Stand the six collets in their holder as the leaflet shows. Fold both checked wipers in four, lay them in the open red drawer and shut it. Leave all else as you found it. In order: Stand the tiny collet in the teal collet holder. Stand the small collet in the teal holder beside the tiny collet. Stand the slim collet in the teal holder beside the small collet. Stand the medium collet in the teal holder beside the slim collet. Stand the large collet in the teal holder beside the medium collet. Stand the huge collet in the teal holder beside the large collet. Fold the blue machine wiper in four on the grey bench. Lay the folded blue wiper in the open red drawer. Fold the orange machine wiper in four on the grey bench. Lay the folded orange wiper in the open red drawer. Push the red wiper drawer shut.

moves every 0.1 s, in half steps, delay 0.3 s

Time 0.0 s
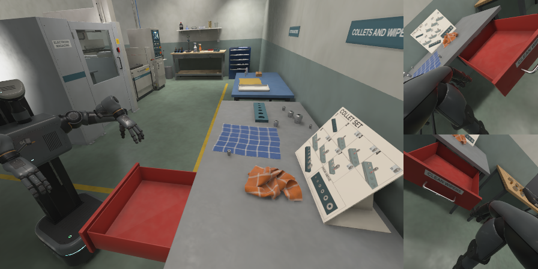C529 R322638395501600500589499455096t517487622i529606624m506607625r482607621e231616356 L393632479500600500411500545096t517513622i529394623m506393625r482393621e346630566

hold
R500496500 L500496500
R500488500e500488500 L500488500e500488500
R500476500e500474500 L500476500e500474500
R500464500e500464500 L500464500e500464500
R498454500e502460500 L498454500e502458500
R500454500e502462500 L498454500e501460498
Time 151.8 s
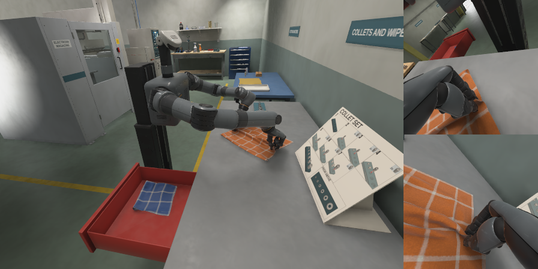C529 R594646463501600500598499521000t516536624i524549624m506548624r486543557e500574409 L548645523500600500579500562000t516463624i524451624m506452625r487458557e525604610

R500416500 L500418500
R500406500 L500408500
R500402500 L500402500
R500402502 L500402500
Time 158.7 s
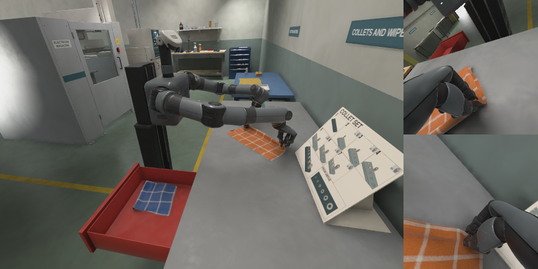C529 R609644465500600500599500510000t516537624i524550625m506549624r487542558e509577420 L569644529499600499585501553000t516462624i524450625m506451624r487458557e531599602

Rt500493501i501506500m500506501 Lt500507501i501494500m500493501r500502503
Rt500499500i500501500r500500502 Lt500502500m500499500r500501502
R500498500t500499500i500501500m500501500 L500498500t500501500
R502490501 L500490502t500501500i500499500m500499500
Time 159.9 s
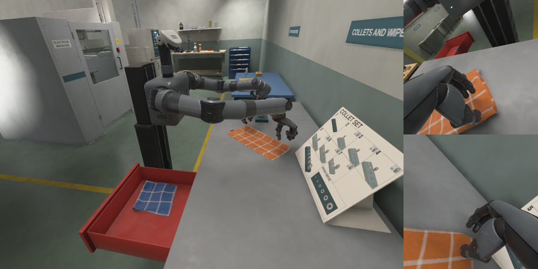C529 R606633467500600501600500503043t517517624i526577625m506577625r487540567e508569418 L572632527499600500578501562042t516483624i526424625m506424625r487460567e534596601

R450494515502526500500 L518494466500462502500
R450494515502524500500 L518494466500462502500e503494497
R450494515502524500500 L518492466500462502500
R450494513502526500500 L518492465500462502500
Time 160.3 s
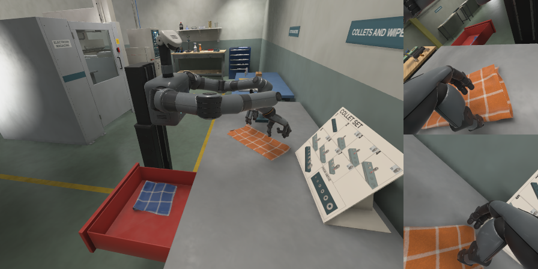C529 R597631470501600503599499487058t517510624i527584625m506584625r487540567e506565415 L576630521496600500561502579057t516490624i527416625m506416625r487460567e534596600

R450492515502524500500 L518494465500462502500
R450494515502524500500 L518494466500462502500
R450494515502524500500 L516494467500464502500
R450492515502524500500 L518494466500464502500
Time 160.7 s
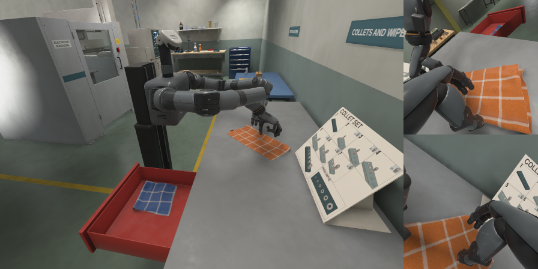C529 R586629473503600505595498468058t517510624i527584625m506584625r487540567e504562413 L580629514494600500536502593058t516490624i527416625m506416625r487460567e535595599

R450492515502524500500 L518492466501462504500
R450494515502524500500 L518492466501462504500
R453494516502524500500 L516494467500464502500
R458494515502522501500 L515494471500468500500
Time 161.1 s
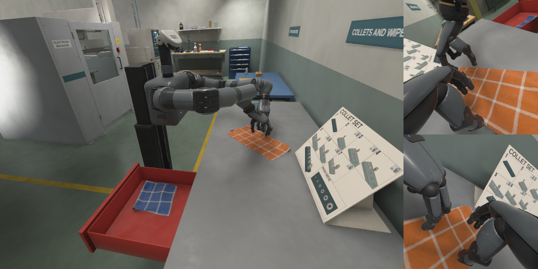C529 R576628477505600506588499452058t517510624i527584625m506584625r487540567e503559413 L583628506492600499509502600058t516490624i527416625m506416625r487460567e536595597

R466496511502516501500 L511496479500474500500
R477498508502510500500 L508498483502482500500
R485498506500506500500 L506498490500490500500
L503498495
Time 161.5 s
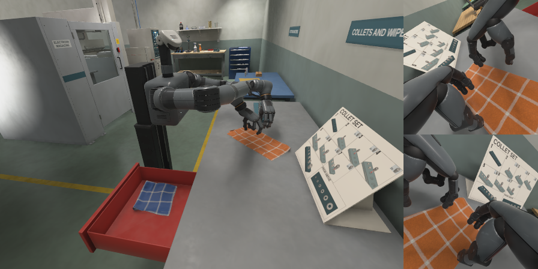C529 R566627480506600507578500437058t517510624i527584625m506584625r487540567e504558415 L587626499490599497482501598058t516490624i527416625m506416625r487460567e537595594

R498500500500502500500 L500500500500498500500
hold
hold
L500502500
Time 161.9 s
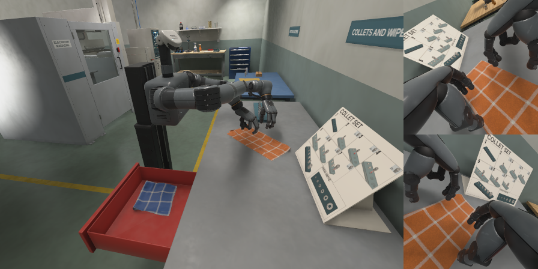C529 R562626481507599508574500433058t517510624i527584625m506584625r487540567e505558415 L589626497490599497473501596058t516490624i527416625m506416625r487460567e538595593

R502510500 L502512500
R506524500 L504524501
R508542500500498500500 L505542503
R508554500 L507554502
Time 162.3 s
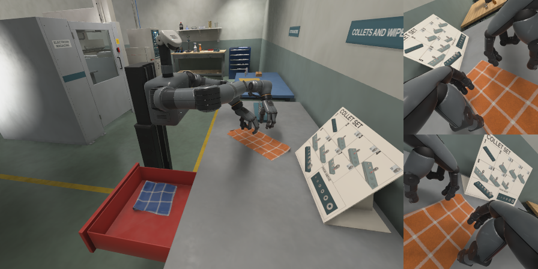C529 R562626481507599508574500433058t517510624i527584625m506584625r487540567e505558415 L589626497490599497473500596058t516490624i527416625m506416625r487460567e538595593

R504560501500498500500 L504560501
R504558501 L502558500
R502546500 L500546500
R500532500500498500500 L500532500501498498500
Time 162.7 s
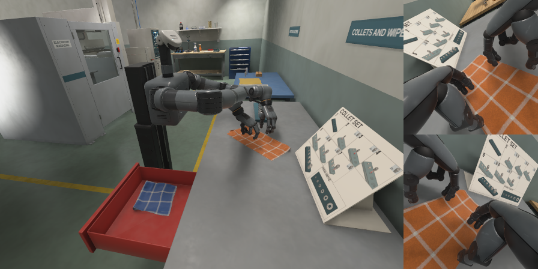C529 R564638481507599508575500434058t517510624i527584625m506584625r487540567e507564417 L590637497489599497473500596058t516490624i527416625m506416625r487460567e536599593

R499518502 L498518500
R500510502500500500500 L498512500500500500500
R500508500 L498508500
R500508500 L498510500
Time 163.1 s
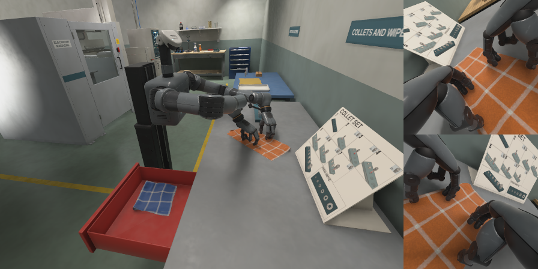C529 R564645481506600508575500434058t517510624i527584625m506584625r487540567e508567418 L590645497490599497472500596058t516490624i527416625m506416625r487460567e535602592

R500508500 L498510500
R500508500 L498510500
R500508500
hold
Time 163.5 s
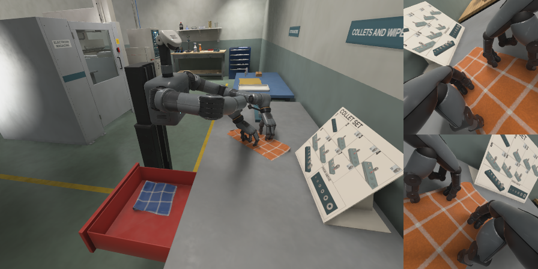C529 R564646481507599507575500434058t517510624i527584625m506584624r487540567e508568418 L590646497491599496472501596058t516490624i527416625m506416624r487460567e535603592

hold
R500510500 Lt501501500
L498512500
Rt500506500i500495500m500495500 Lt501494500i500504500m500505501
R500508500 Lt500495500
Rt500506500i500495500 Lt500495500i500504500
Rt500505500i500495500m500495501 Lt500496500i500505500m500505500
Ri500495500 Lt500496500i500505500m500505500
Rt500504500i500495500m500495500 Lt500496500i499506500m500505500
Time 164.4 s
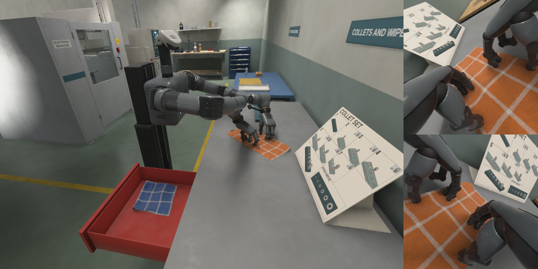C529 R564646481507599507575500434051t517512624i527579625m506581624r487540567e508568418 L590646497491600496472501596052t517487624i527419625m506419624r487460567e535603592

Rt500504500i499495500m500495500 Lt500496500i499506500m500504501
Rt500504500i499495500m500495500 L500512502500500502500t500496500i499506500m500504501
Rt500505500i499494500m500495500 Lt500495500i499506500m500504501
R500510498t500505500i499494500m500495500 L501512504t500495500i499507500m500505500
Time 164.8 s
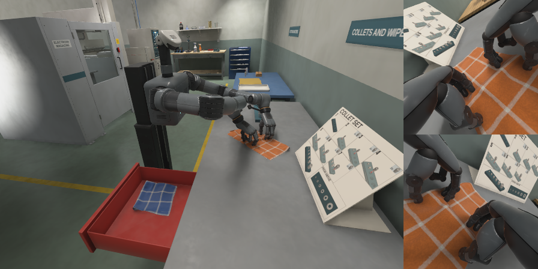C529 R564646481507599507575500434043t517515624i526573625m506577624r487540567e508568418 L590646497491600496472501596044t517485624i526426625m506424624r487460567e535603592

Rt500505500i499494500 Lt500495500i499507500m500505500
Rt500505500i499494500m500496500 Lt500495500i499507500m500505500
Rt500505500i499494500m500496500 Lt500494500i499507499m500505500
Rt500506500i499494500m500496501 Lt500494500i499507499m500505500
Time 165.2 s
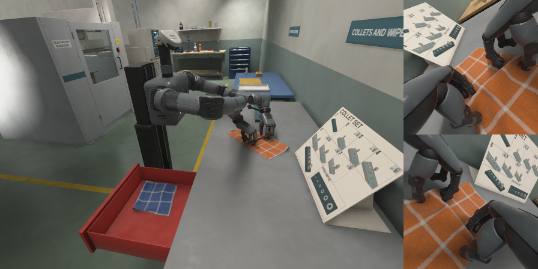C529 R564646482507599508575500434035t517518624i525567625m506572624r487540567e508568418 L589646497491599496472501596035t516482624i525433625m506428625r487460567e535603592

Rt500506500i499493500m500496501 Lt500494500i499506500m500505501
Rt500506499i499493499m500495500 Lt501493500i500505500m500505500
R500510498t500506500i499493500m500495500 Lt501493500i499506500m500505500
Rt500505500i499493499m500495500 L503510503t500493500i499506500m500505500
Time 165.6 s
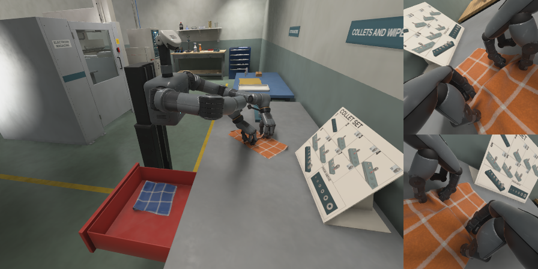C529 R564646482507599508575500434025t517523624i525560625m506569624r487540567e508568418 L589646497490599496472501596024t516477624i525441625m506433624r487460567e535603592

Rt500505500i499493498m500495500 Lt500493499i499506499m500505500
Rt500506500m500495500 L503512503t500493499m500505500
Rt500506500m500495500 Lt500493500i500503499m500505500
Rt500502499m500495500 Lt500499499m500505500
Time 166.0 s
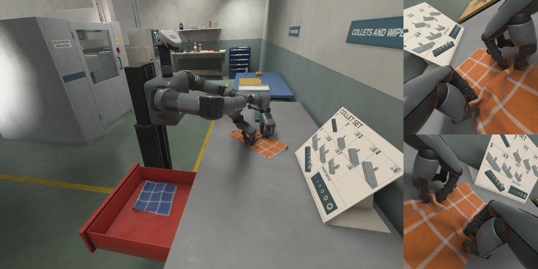C529 R565646481507599508575500434011t517529624i524550625m506563625r487540567e508568418 L589645497490599496473501596010t517470624i524448625m506439625r487460567e535603592

Rm500495500 Lt500499499m500505500
Rm500495500 Lm500505500
Rm500495500 Lt502482495i499508497m500505497r500500498
Rm500495500 L503512505t504468488i499515493m500511493r500500497
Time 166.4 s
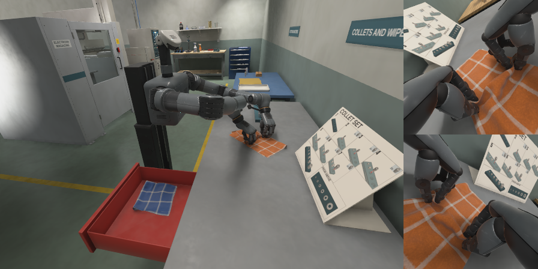C529 R564646482507599508575500434006t516530624i524548624m506558625r487540567e508568418 L589645497490599496472501596004t517467624i524451625m506443625r487460567e535603592

Rt501511498i500497499m500497499r500500499 Lt506458479i498520489m500515490r500500497
Rt503525492i499490496m500492495r500500497 Lr500500497
Rt505538483i499483491m500486490 Li498522489r500500497
R500510498t506539481i498480490m500484490r500500497 Lr500500497
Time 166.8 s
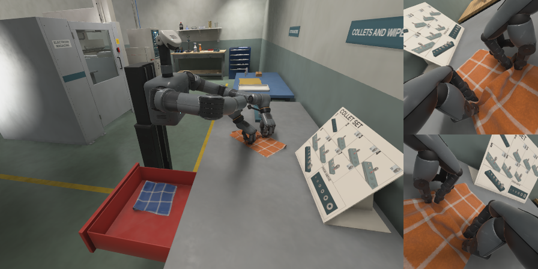C529 R565646481507599508575500434004t516529624i523546623m506552624r487540567e508568418 L589646497490599496472501596000t517466624i524451625m506448623r487460565e535603592

R500510498r500500497 Lm500514492r500500497
Rt506538481r500500497 Lr500500497
Rt506539481r500500497
Rr500500497 Lr500499498
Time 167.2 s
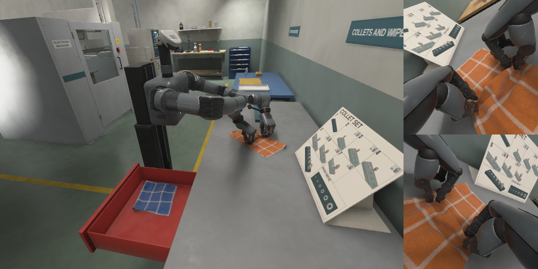C529 R564647482507599508575500434000t516533623i524548624m506551623r487540564e508568418 L589646497490599496472501596000t517464623i524449625m506448623r487460561e535603592

Rm500483490
R500506498r500501498 L505508503m500514491r500499499
R500500498 L505500503r500499499
R500486498r500501499 L505486503t506461479i498523488r500499499
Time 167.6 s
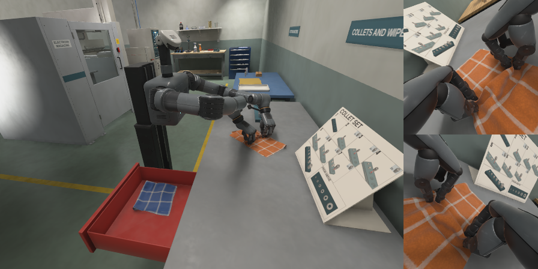C529 R564647482507599508575500434000t516533623i524548624m506551623r487540559e508568418 L589646497490599496472501596000t517464623i524450625m506448623r487459558e535603592

R500468498r500501499 L503468503r500499499
R498446499t506539480r500501499 L502444501
R498428499r500501499 L500424502
R498414500 L502410501
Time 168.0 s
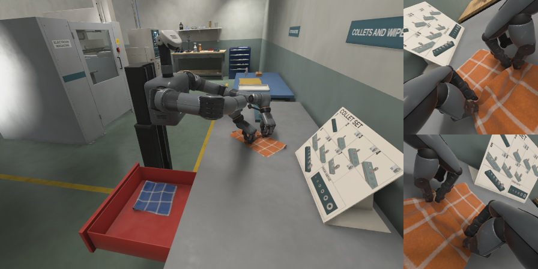C529 R565645481507599508575500434000t516533623i524548624m506551624r487541558e508567418 L590645497490599496472500596000t517464623i524449625m506449623r487458557e535603592

R498402500 L502400501
R500396500 L502392500
R500394500 L502388501
R500398500 L502394501
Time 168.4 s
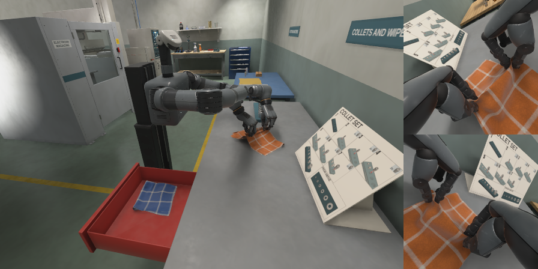C529 R565631481507599508575500434000t516534623i524548624m506551624r486543557e506560416 L589630497490599496472501596000t517464623i524449625m506449623r486457556e537597593

R500408500 L502404500
R500422500500500502500 L502418500
R500440500 L502434501e508466492
R500456500 L502450501e505470497
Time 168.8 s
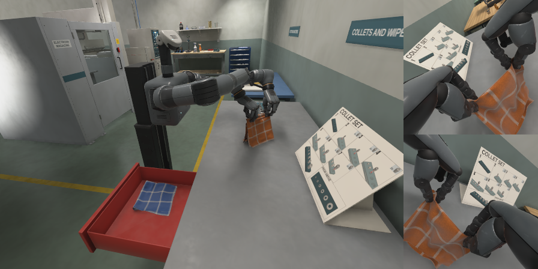C529 R565606481507599508575500434000t516534623i524548624m506551624r486543557e502549415 L589606497490599497472501596000t517464623i524449625m506449623r486457556e541586590

R500472500 L500468502
R500484500 L500482502
R500494500
hold
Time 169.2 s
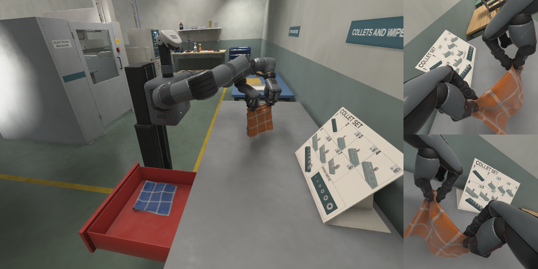C529 R565594481506599508575501434000t516534623i524548624m506551624r486543557e501545416 L589594497490599497473500596000t517464623i524449625m506449623r486457556e542581589

hold
hold
hold
hold
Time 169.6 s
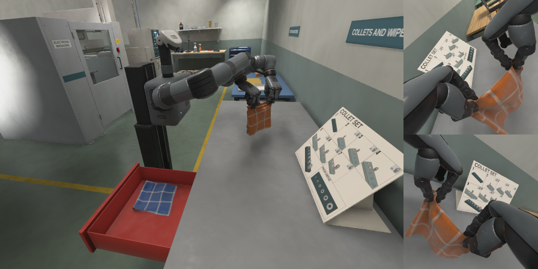C529 R565592481506599508575501434000t516534623i524548624m506551624r486543557e501545416 L590592497490599497472500596000t517464623i524449625m506449623r486457556e542580589

hold
hold
hold
hold
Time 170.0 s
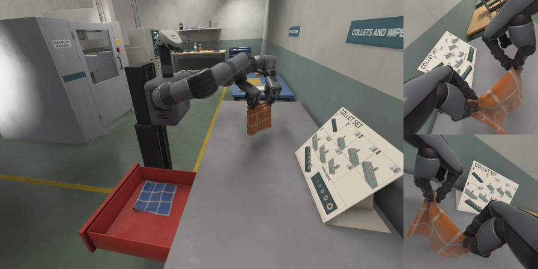C529 R565593481506599508575501434000t516534623i524548624m506551624r486543557e501545416 L590592497490599497472500596000t517464623i524449625m506449623r486457556e542580589

hold
hold
hold
hold
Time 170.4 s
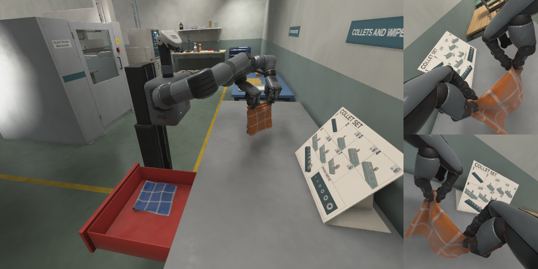C529 R565593481506599508575501434000t516534623i524548624m506551624r486543557e501545416 L590592497490599497472500596000t517464623i524449625m506449623r486457556e542580589

hold
hold
hold
hold
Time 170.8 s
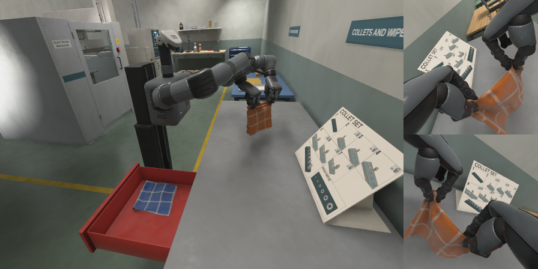C529 R565593481506599508575501434000t516534623i524548624m506551624r486543557e501545416 L590592497490599497472500596000t517464623i524449625m506449623r486457556e542580589

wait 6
B499500496
B497500488
L500498500 B495500478
R497498497 L497498497 B493500469
R497498495 B491500461
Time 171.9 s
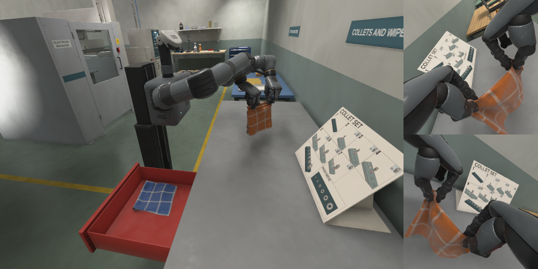C529 R565593481506599508575501434000t516534623i524548624m506551624r486543557e500545416 L589592497490599497473500596000t517464623i524449625m506449623r486457556e542580589

B489500453
L500498498m500514492 B488501446
R496500499 B486501441
B484501435
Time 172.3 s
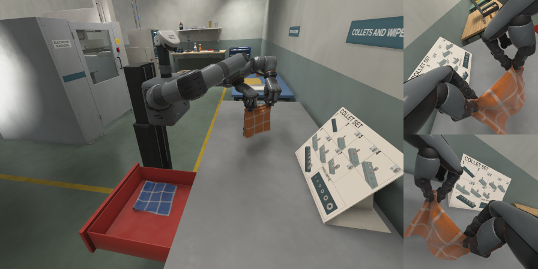C529 R559593472507599508569501428000t516534623i524548624m506551624r486543557e489545412 L584592485490599497480500598000t517464623i524449625m506449623r486457556e545580581

B483501430
L498498500 B482501424
B482501422
B481502418
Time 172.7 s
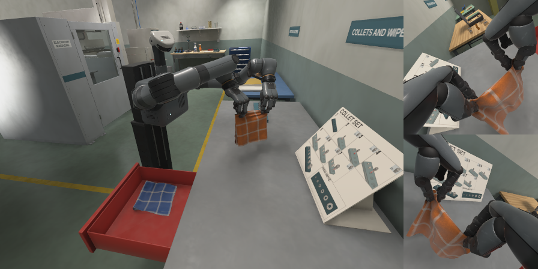C529 R540593451508599506554501416000t516534623i524548624m506551624r486543557e456545406 L568592459489599500500500600000t517464623i524449625m506449623r486457556e549580558

B480502415
B480502416
R496498501 B480502417
B480502418
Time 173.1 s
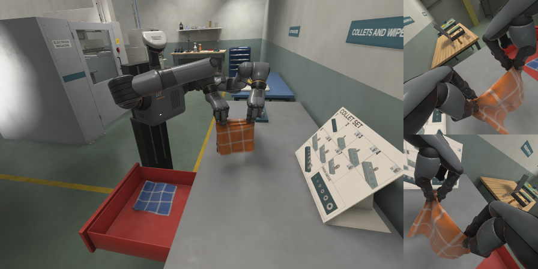C529 R514593432509599504532501405000t516534623i524548624m506551624r486543557e421545408 L543592433490599502524500597000t517464623i524449625m506449623r486457556e547580533

B480502420
B481502423
R500500502 B482502426
B484501432
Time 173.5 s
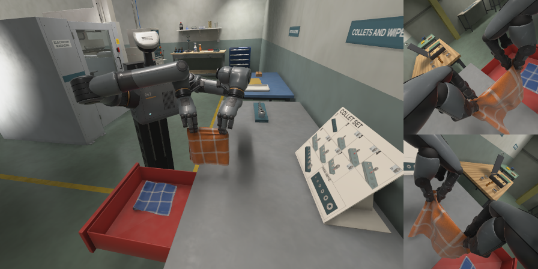C529 R486593420510599502511501401000t516534623i524548624m506551624r486543557e394545416 L514592415490599505545500590000t517464623i524449625m506449623r486457556e542580514

B485501437
R502500501 B486501442
B488501447
B490501456
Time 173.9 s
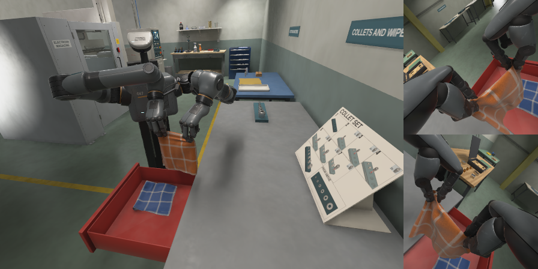C529 R452593415510599499487501401000t516534623i524548624m506551624r486543557e359545435 L479592403492599507565500576000t518464623i524449625m506450622r486457556e528580491

R502500501 L504500499 B491501463
B493501472
L506500500 B495501480
B497501488
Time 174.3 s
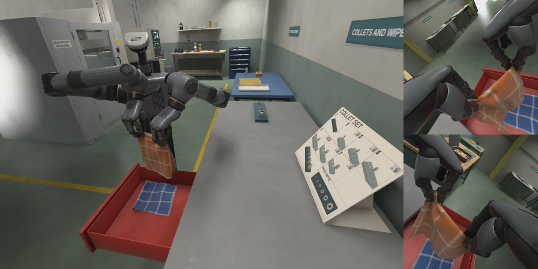C529 R431592416510599498472501404000t516534623i524548624m506551624r486543557e344545448 L456592400493599508576500565000t518464623i524449625m506450622r486457556e519580480

R502500500
L504500499
hold
hold
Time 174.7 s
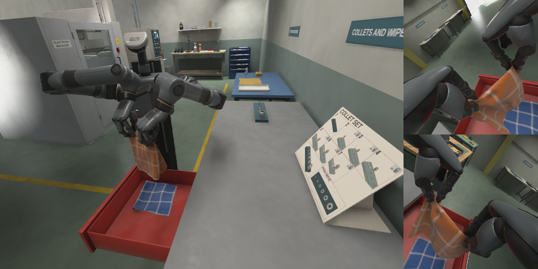C529 R425592417510599497467501406000t516534623i524548624m506551624r486543557e340545452 L448592400493599508579500561000t518464623i524449625m506450622r486457556e516580478

hold
B500500500
L500500500
R500500500
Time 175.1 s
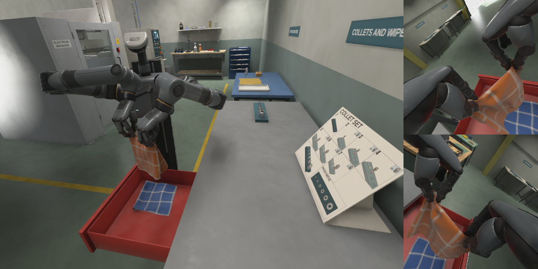C529 R425593417510599497467501406000t516534623i524548624m506551624r486543557e340545452 L449592400493599508579500561000t518464623i524449625m506450622r486457556e516580478

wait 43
R500506502500496500500 L501506504500498500500
R500514502500492500500 L504514507500494498500
R500526500502484501500 L507526513500488498500
R500538500503478503500 L509536518499484496500
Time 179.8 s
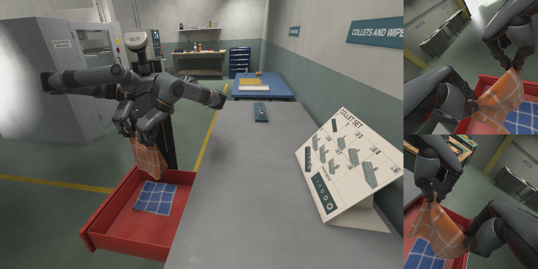C529 R425593417510599497467501406000t516534623i524548624m506551624r486543557e340545452 L449592400493599508579500562000t518464623i524449625m506450622r486457556e516580478

R502550500503470503500 L510550522501480496500
R502560500503464503500 L513558526500476494500
R501568498505462503500 L514568530499474494500
R501576498505462503500 L514576530499474494500
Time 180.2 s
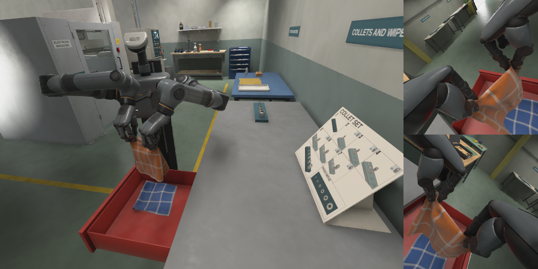C529 R425599417508600500480501402000t516534623i524548624m506551624r486543557e338548452 L450599403495600507572499569000t518464623i524449625m506450622r486457556e520583481

R501586498503468503500 L510588522500478494500
R501598496503474503500 L508598515501482496500t505461479
R500606494502484501500 L506604507500490498500
R498604492 L501602498
